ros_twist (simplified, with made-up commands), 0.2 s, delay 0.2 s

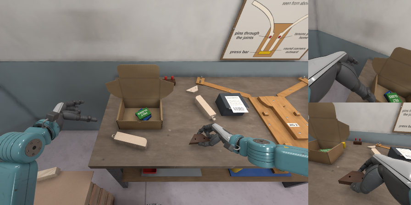R 417 -204 839, 8 61 -79, 99 -12 0, 21, tips 15 21 124, 16 71 125, 6 44 65. L 461 260 981, 55 -61 -57, -74 -67 0, 72, tips 15 12 123, 16 -106 124, 6 -44 75. Base. Head 0 48. Camera 139 0 1384, 67 0 -74, 0 -100 0

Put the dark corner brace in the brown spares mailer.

right_twist: {linear: {x: 0.025, y: 0.062, z: 0.101}, angular: {x: 0.00, y: 0.00, z: 0.00}}
right_gripper: {position: 0.006}
right_thumb: {thumb_x: 0.000, thumb_y: 0.000, thumb_z: 0.000}
right_index: {index_x: 0.000, index_y: 0.000, index_z: 0.000}
right_middle: {middle_x: 0.000, middle_y: 0.000, middle_z: 0.000}
left_twist: {linear: {x: 0.000, y: 0.000, z: 0.000}, angular: {x: 0.00, y: 0.00, z: 0.00}}
left_gripper: {position: 0.072}
left_thumb: {thumb_x: 0.000, thumb_y: 0.000, thumb_z: 0.000}
left_index: {index_x: 0.000, index_y: 0.000, index_z: 0.000}
left_middle: {middle_x: 0.000, middle_y: 0.000, middle_z: 0.000}
cmd_vel: {linear: {x: 0.000, y: 0.000}, angular: {z: 0.00}}
head: {pan: 0.00, tilt: 0.00}
